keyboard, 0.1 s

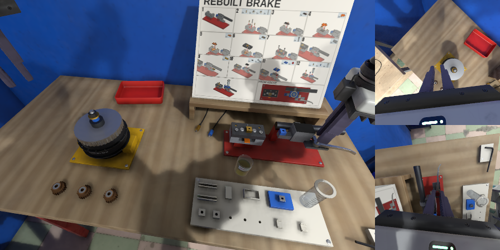R 367 370 294, 0 100 0, -39 0 -92, 14. L -342 195 307, -18 97 19, 71 -1 71, 20. Base. Head 0 48. Camera 481, 0 74 67, 100 0 0

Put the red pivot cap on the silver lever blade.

R> f2 x13
